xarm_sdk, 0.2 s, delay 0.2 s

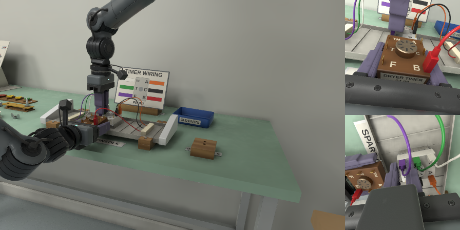R 485 -1 64, 0 0 -100, 98 -22 0, 16. L 421 -4 30, 97 -22 -7, -22 -97 0, 62. Base. Camera -301 -258 309, 95 1 -30, 3 -100 7
right.set_servo_cartesian([485.4, -0.7, 64.1, 179.8, 0.0, 77.2])
right.set_gripper_position(142)
left.set_servo_cartesian([421.1, -4.1, 29.9, -178.2, -85.9, -14.7])
left.set_gripper_position(561)
base.move(0.0, 0.0, 0.0)

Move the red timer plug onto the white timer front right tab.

right.set_servo_cartesian([479.4, -18.0, 82.7, 179.8, 0.1, 77.2])
right.set_gripper_position(188)
left.set_servo_cartesian([421.1, -4.4, 30.1, -177.6, -86.0, -15.4])
left.set_gripper_position(470)
base.move(0.0, 0.1, 0.0)
